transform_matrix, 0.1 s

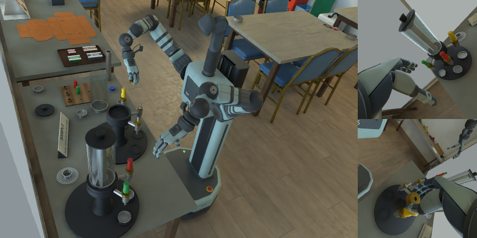R 413 -135 1061, -1 0 -100, 3 100 0, 27, tips 12 19 104, 20 58 105, 5 59 106, -8 36 47. L 501 400 1140, 0 -1 -100, -100 -6 0, 81, tips 13 10 103, 18 -89 104, 3 -89 105, -11 -90 102. Base. Camera 918 996 1939, -45 -60 -66, -87 47 16
right matrix: -1.000 0.028 -0.005 0.413 0.028 1.000 -0.002 -0.135 0.005 -0.002 -1.000 1.061; gripper: 0.027; thumb: 0.012 0.019 0.104; index: 0.020 0.058 0.105; middle: 0.005 0.059 0.106; ring: -0.008 0.036 0.047
left matrix: 0.056 -0.998 -0.002 0.501 -0.998 -0.056 -0.005 0.400 0.005 0.002 -1.000 1.140; gripper: 0.081; thumb: 0.013 0.010 0.103; index: 0.018 -0.089 0.104; middle: 0.003 -0.089 0.105; ring: -0.011 -0.090 0.102
base: 0.000 0.000 0.000

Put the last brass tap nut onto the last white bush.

right matrix: -0.990 -0.141 -0.002 0.409 -0.141 0.990 0.004 -0.087 0.001 0.005 -1.000 1.055; gripper: 0.012; thumb: 0.013 0.033 0.101; index: 0.019 0.052 0.104; middle: 0.005 0.050 0.103
left matrix: 0.056 -0.998 -0.001 0.502 -0.998 -0.056 -0.006 0.400 0.005 0.002 -1.000 1.140
